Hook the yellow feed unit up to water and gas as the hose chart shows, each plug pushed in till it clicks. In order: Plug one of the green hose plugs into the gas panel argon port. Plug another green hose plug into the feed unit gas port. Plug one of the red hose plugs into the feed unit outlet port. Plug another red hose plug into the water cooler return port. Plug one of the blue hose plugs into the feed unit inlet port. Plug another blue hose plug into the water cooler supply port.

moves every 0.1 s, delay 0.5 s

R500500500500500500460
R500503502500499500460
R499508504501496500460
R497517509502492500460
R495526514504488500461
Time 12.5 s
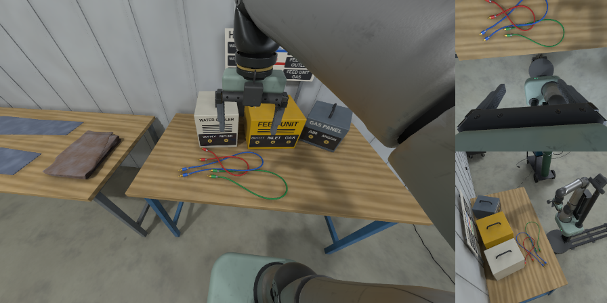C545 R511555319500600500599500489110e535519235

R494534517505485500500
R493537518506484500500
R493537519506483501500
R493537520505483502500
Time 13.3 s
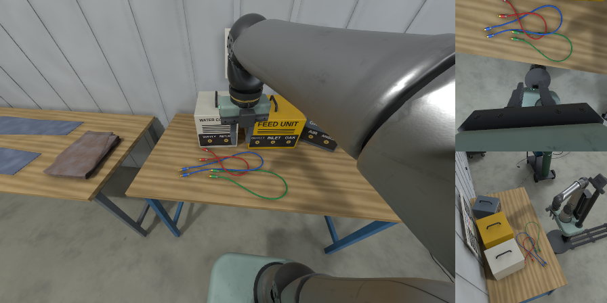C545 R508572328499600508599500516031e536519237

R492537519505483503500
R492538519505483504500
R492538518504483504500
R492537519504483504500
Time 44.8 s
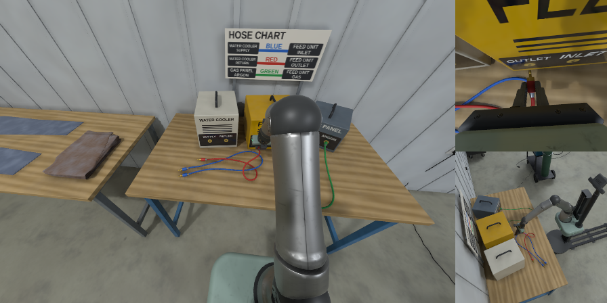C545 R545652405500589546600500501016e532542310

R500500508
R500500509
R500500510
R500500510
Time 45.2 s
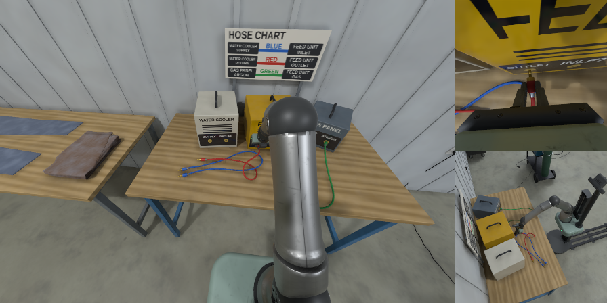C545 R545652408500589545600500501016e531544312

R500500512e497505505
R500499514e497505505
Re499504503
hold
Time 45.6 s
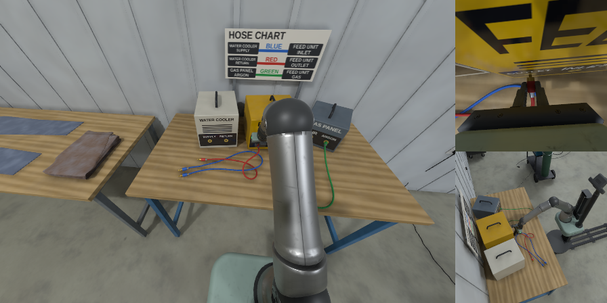C545 R545652411499590545600500501016e531546314

hold
hold
R500499507
R500499504
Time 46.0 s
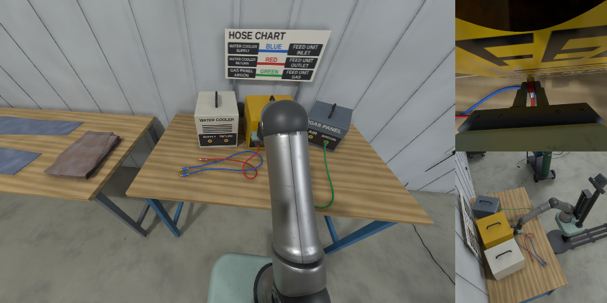C545 R545652413499590543600500501016e529547316

R500499501
R500499498
hold
hold
R500500498500500500514
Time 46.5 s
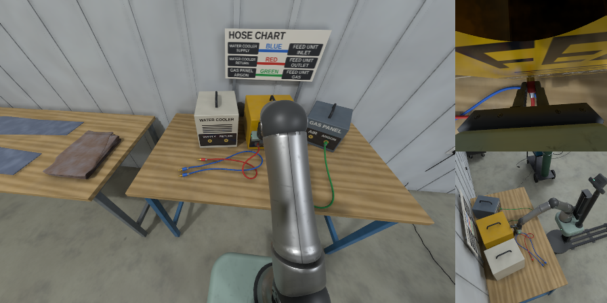C545 R545652413499590543600500501016e529547316

hold
hold
hold
hold
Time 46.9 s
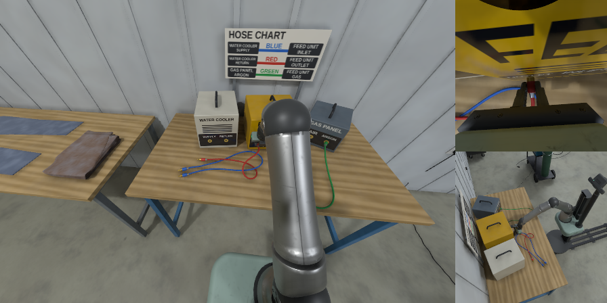C545 R545652412500589546600500501016e530546314

hold
R500494496499500500500
R499487492498499500500
R491481485498495500500
R481480479497490500500
R473485478498486500500
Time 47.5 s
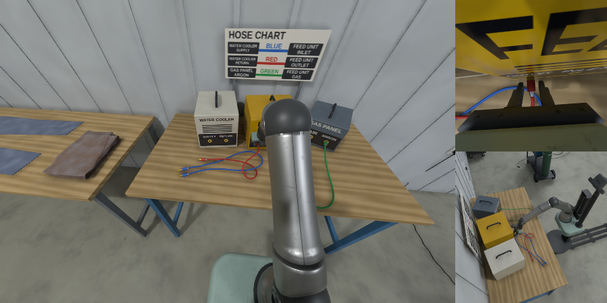C545 R545652412500589546600500501030e530546314

R468493482499483500500
R468498488500482500500
R468499492500481500500
R469499496500481500500
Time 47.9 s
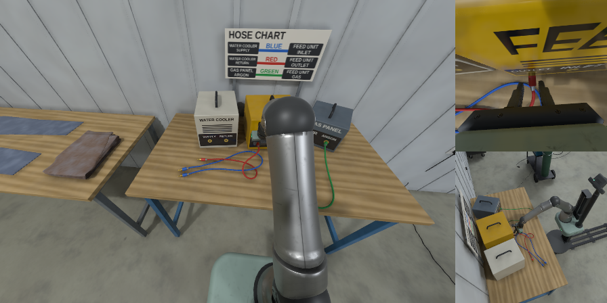C545 R542646407497590543600500506030e530540307

R470501497500482500500
R469502497500482500500
R469501498500482500500
R470501498500482500500
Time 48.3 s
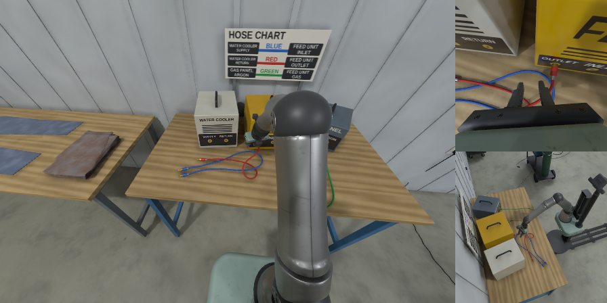C545 R530643400488591541596500528030e531537303

R470501498500482501500e497505507
R470501497499482501500e497506508
R469501497500481500500
R470502497500481500500
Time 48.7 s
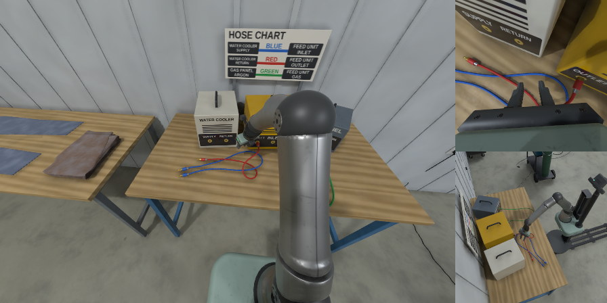C545 R516643399478591536584500554030e533537304

R470502497500482500500
R470502497500482500500
R470503496500482500500
R470505495500482500500
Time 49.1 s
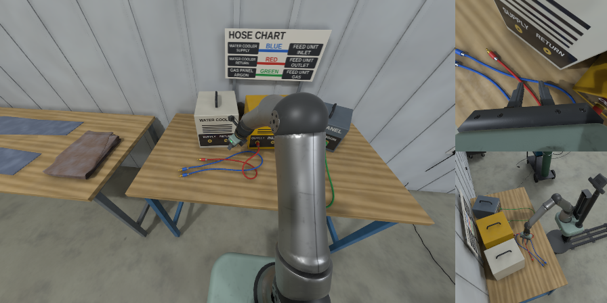C545 R503644398468591528566500575030e532539307

R469507494500482500500
R471509495500484501500
R475509496500487501500
R482508496500490500500
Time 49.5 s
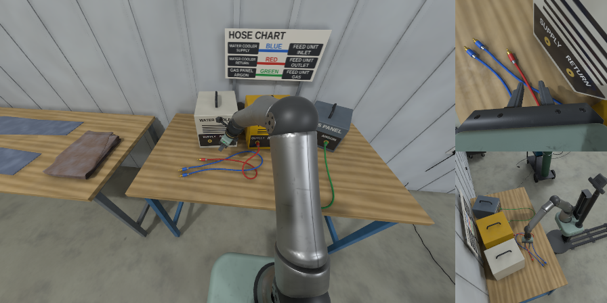C545 R489644397462591518542500591030e531543312

R489506497500493500500
R494503499
R497501499500499500500
hold
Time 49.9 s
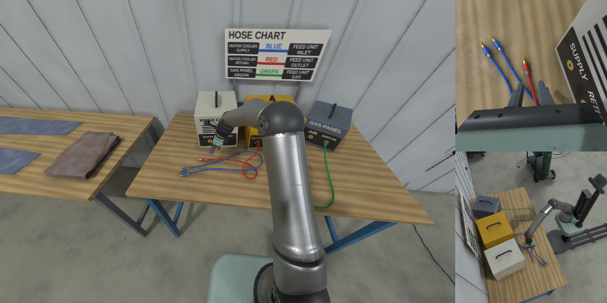C545 R476647394458591507517500599030e528549317

hold
hold
hold
hold
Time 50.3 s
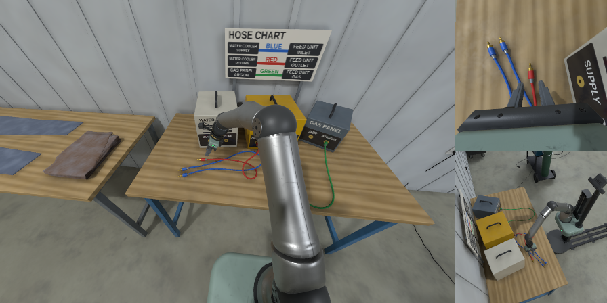C545 R471650393458591502506500600030e526552319

R497506501
R494513501500499500500
R491521501500498500500
R489524501
R490523501500499500500
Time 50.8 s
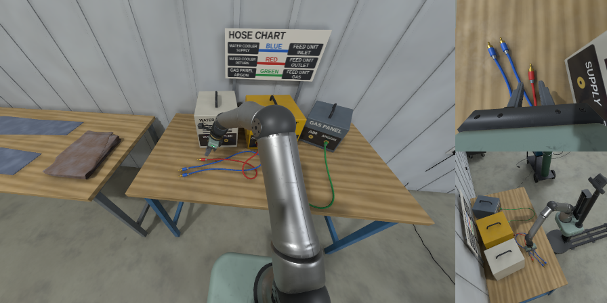C545 R470650393458591502506500600030e526552319

R492519501
R494514501
R495511500
R497506500
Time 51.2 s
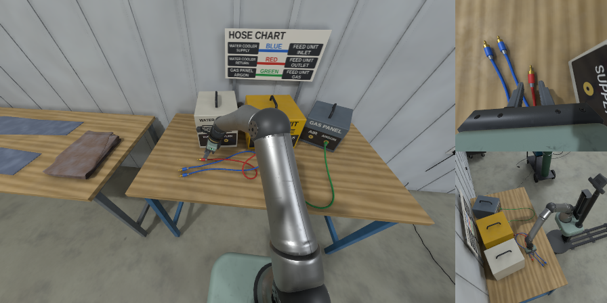C545 R467657393458591501504500600030e525555322

Re496500499
hold
R500499500500500500470
hold
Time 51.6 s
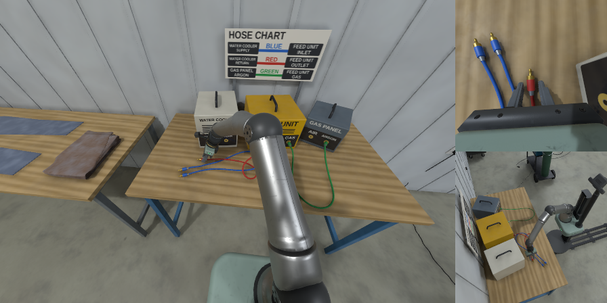C545 R464665394458591501503500600030e522561326

R500500500
hold
hold
hold
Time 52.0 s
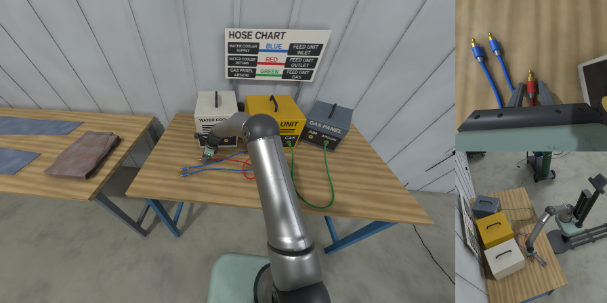C545 R463666394458591501503500600030e521562326

R503494500
R508486500500501500500
R515474501500505500500
R520465501500510500500
R523464502500514500500
R522469503500517500500
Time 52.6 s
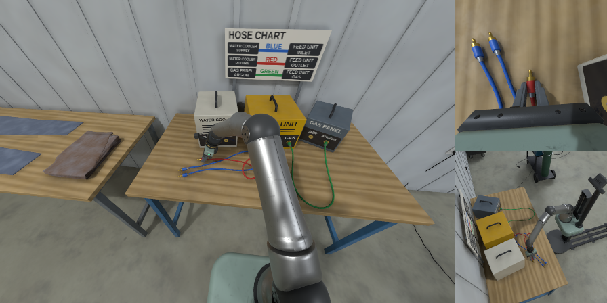C545 R463665394458591501503500600017e521561326

R518478503499518500500
R515486503500518500500
R511494503500518500500
R510498503500518500500
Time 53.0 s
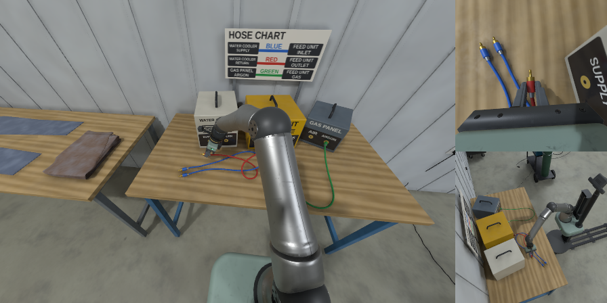C545 R470653394458591506514500599017e524554321

R509500503500518499500
R509501502500518499500
R508501502500518500500
R509501502500518500500
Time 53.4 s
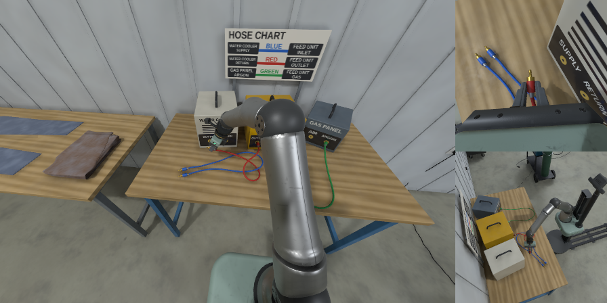C545 R479644396462590518544500590017e526544312

R509501502500519500500
R509501502500519500500
R509501502500518500500
R509501502500518499500
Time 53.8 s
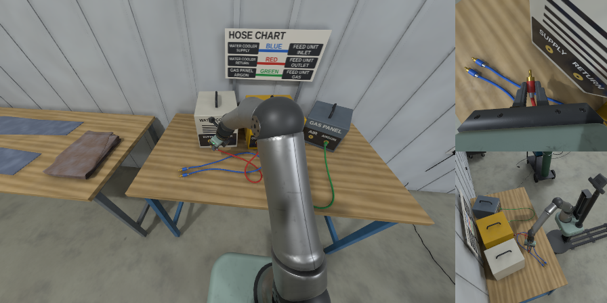C545 R483645397468591528567500575017e522541308

R510502502500518499500
R510503504500518500500
R512505509500518500500
R513508513500518500500e477512503
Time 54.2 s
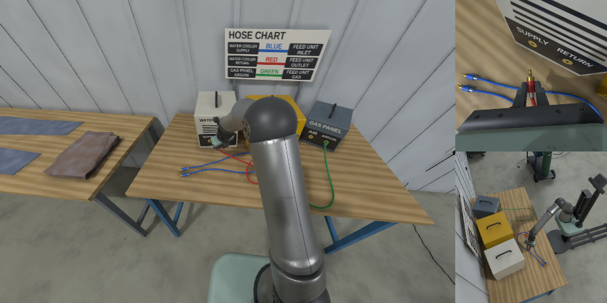C545 R487645398477591536585501553017e517540304

R513512518500516500500e479517508
R513513521500514499500e484519513
R511511519500510499500e490516512
R507507513501506500500e494511509
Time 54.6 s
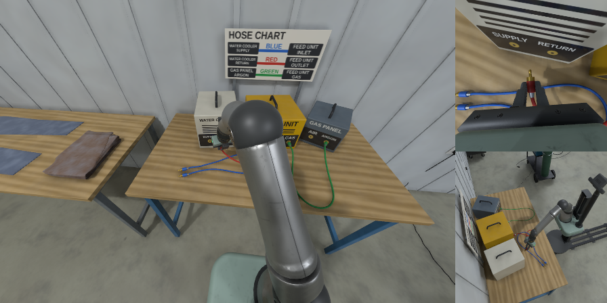C545 R491646399487591540595500531017e511540302

R504504507501503500500
hold
R500500501500501500500
hold
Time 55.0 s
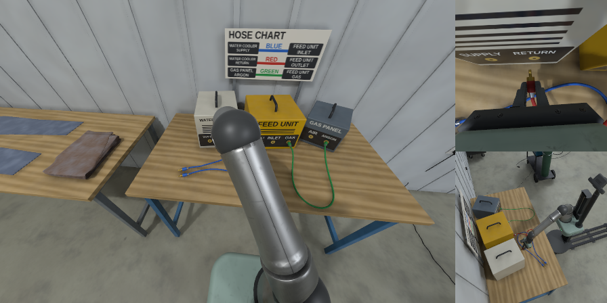C545 R497651407497591542600500508017e503547306

hold
hold
hold
R500500503
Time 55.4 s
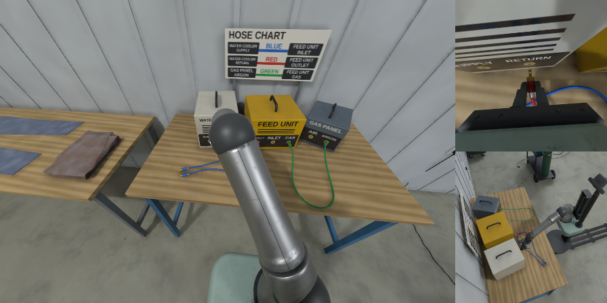C545 R498653410499591542600500503017e501551309

R500500507
R500500508
R500500508
R500500507
R500500507
R501500508
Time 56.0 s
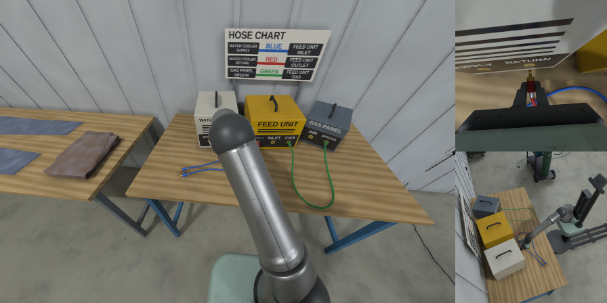C545 R498653411499591542600500503017e501551309

R501500509
R500500510
R500500510
R500500512
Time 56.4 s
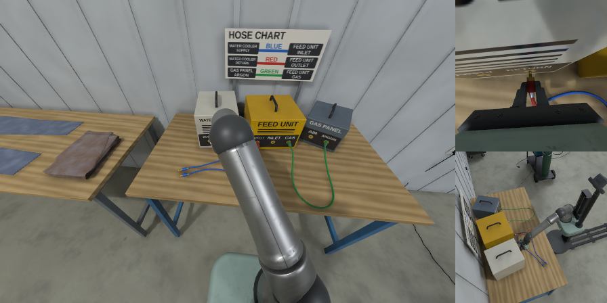C545 R498653414499591542600500503017e501553311

R500501513
R501500510
hold
hold
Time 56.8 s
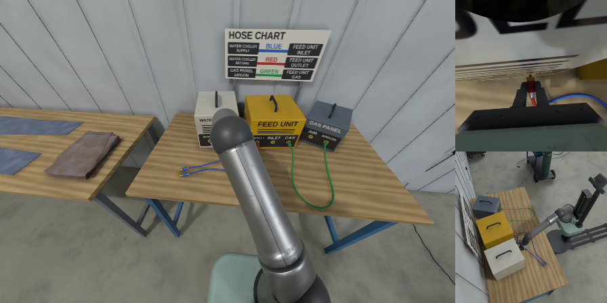C545 R498653416499591541600500503017e501555313

R501500507
R501500503
R501500500
R501500498
R501500498
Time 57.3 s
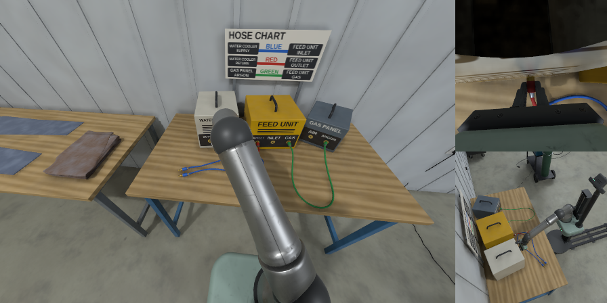C545 R498653418499592540600500504017e501556315

hold
hold
R501500498500500500513
hold
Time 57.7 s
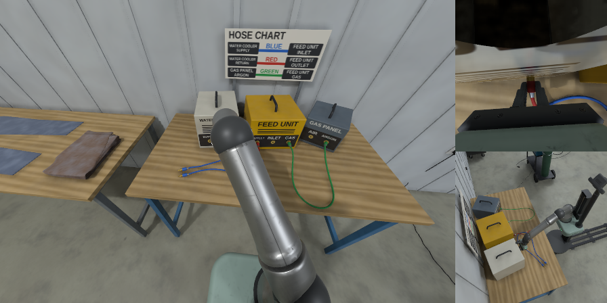C545 R498653417498591542600500504017e501555313

hold
hold
hold
hold
R500494497
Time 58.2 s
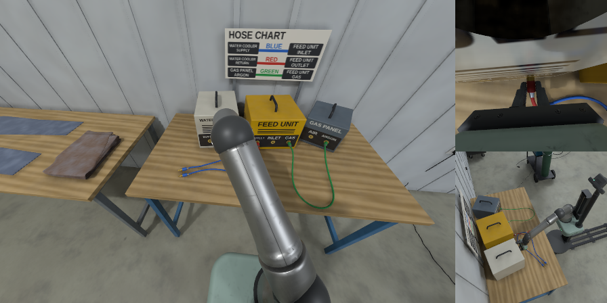C545 R498653416498590543600500504030e502555313

R499487492
R494481481500496500500
R488480473500491500500
R482484469500486500500
R478491469499483500500
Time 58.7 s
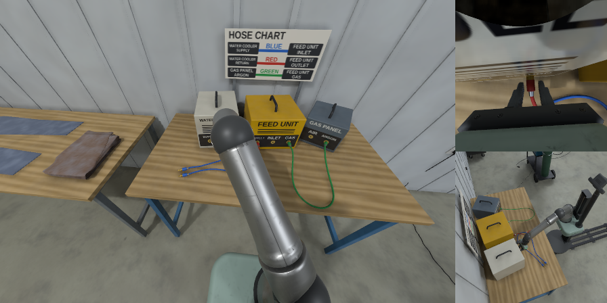C545 R498653416498591542600500504030e502554312

R480496475499483500500
R482498482500482500500
R484500487500482500500
R485500489500482500500
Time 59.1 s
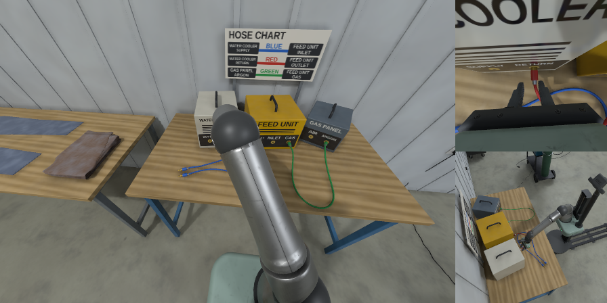C545 R494645407494590543599500513030e505544304

R485501491499482500500
R485501491499482500500
R486501491500482500500
R486500490500482500500
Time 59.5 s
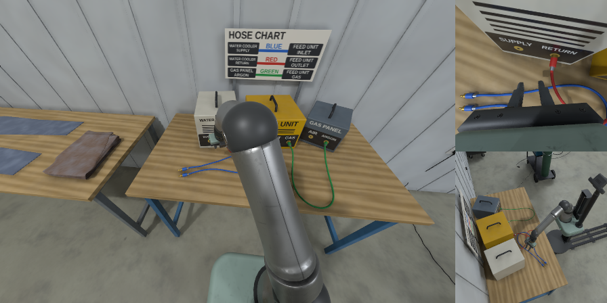C545 R485643397483590539592500539030e511539300

R486500490500482501500
R486501490500482501500e506502505
R486501491500482500500e504503505
R485501490500482500500e505504506
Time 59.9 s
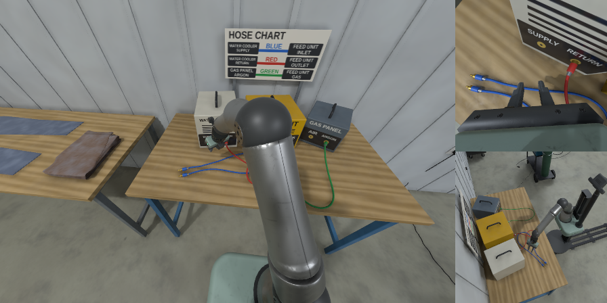C545 R479643393474591533578500563030e516539302

R487501490500483500500
R487501490500483500500
R486501490499482500500
R487501490499482500500
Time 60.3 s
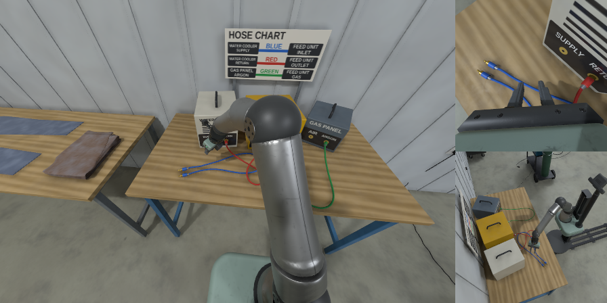C545 R473643389466590526561500580030e519539304

R487501490500482500500
R487502489500482500500
R486502489500482500500
R485503488500482500500
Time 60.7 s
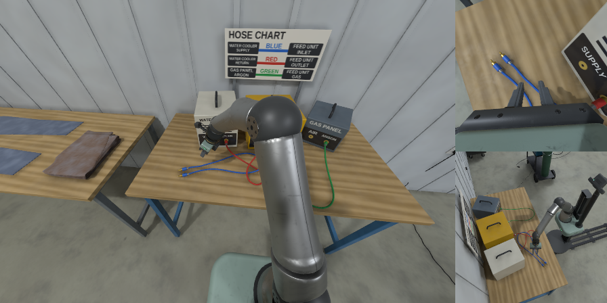C545 R467643385461591516537499593030e521540306

R483505486500482500500
R483507484500483500500
R482509484500484501500
R484509485500487500500
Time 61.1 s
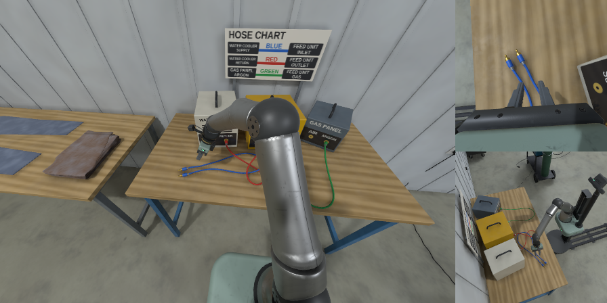C545 R461644380458591504510500600030e521543310

R488508489500491500500
R492505492500494500500
R496503496499497500500
hold
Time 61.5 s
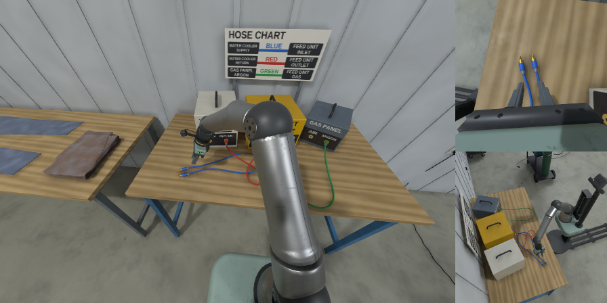C545 R454646374459591493483500598030e520546313

hold
hold
hold
hold
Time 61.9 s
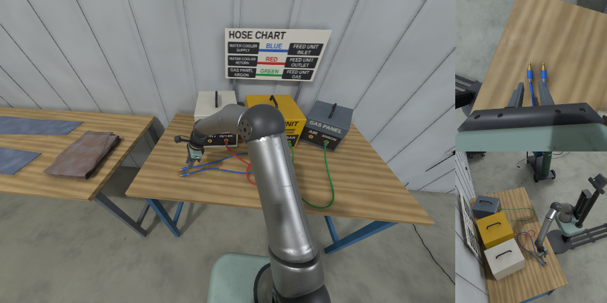C545 R449650369460591487468500595030e518549315

hold
R497506499500501500500
R494513497500502500500
R491521496500503500500
R489524496501504500500
R490523496
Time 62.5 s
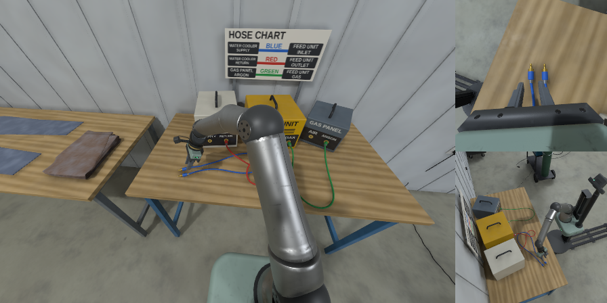C545 R448650369460591486467500594030e517549315

R492519497500501500500
R494514498
R496511498
R498506499
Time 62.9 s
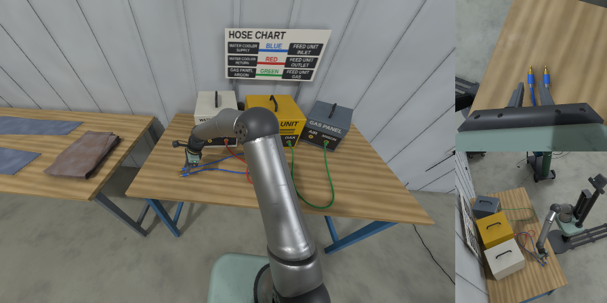C545 R444658367460591488471500596030e515553317

hold
hold
R500500500500500500470
hold
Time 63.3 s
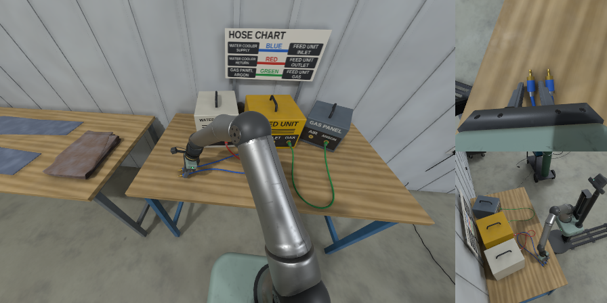C545 R442665366460591488472500596030e512556319

hold
hold
hold
hold
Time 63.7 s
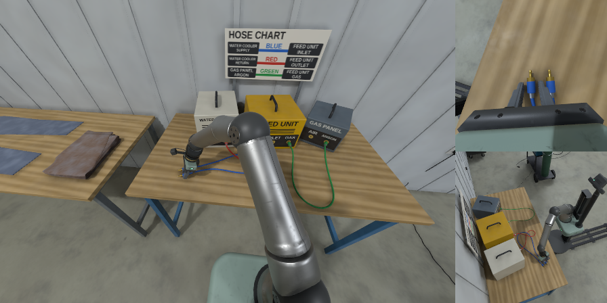C545 R441665366460591488472500596027e512556319

R503493501
R508485502500501500500e503489493
R515473504500506500500
R520464506500511500500
R527464508500515500500
R531469508500517500500
R537478509500518500500
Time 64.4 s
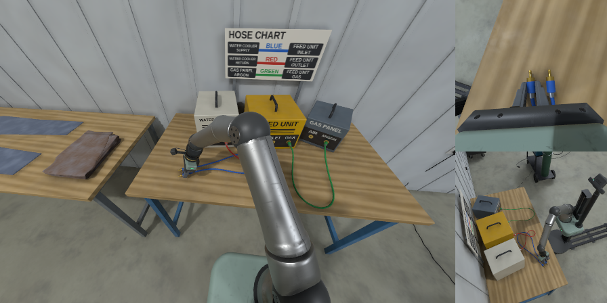C545 R442664366460591488472500596017e513556319

R541487510499519500500
R545495511499519500500
R547499512500519500500
R549500512500518500500
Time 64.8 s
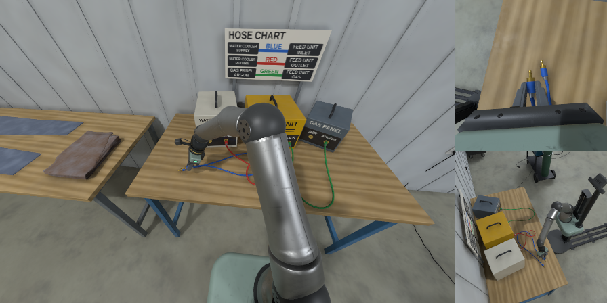C545 R450651369458591495487500599017e518546312

R549501512500518499500
R549501512500519499500
R549500511500519500500e509495491
R550501511500519500500e509496493
